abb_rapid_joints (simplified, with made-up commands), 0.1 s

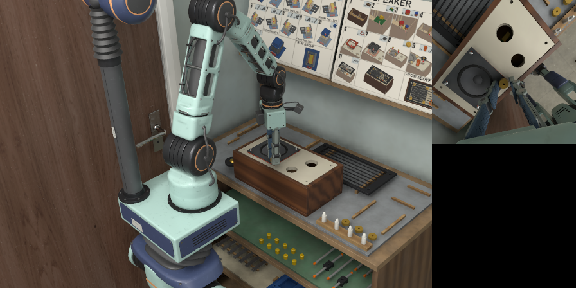R joints -8 16 0 127 0 37 39, 396 53 152, 0 0 -100, -51 -86 0, 31. Torso joints 379. Base. Camera -675 -999 1090, 54 67 -51, 75 -65 -7
MoveAbsJ [-8.4,15.9,-0.1,127.1,-0.3,36.9,39.1], v10, fine, tool0;
g_MoveTo 30.5;
Set_torso [379.2];
Set_base [0.0,0.0,0.0];

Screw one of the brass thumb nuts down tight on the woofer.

MoveAbsJ [-3.5,16.2,5.4,126.9,-2.8,37.1,13.5], v300, fine, tool0;
Set_base [-0.1,0.2,0.0];
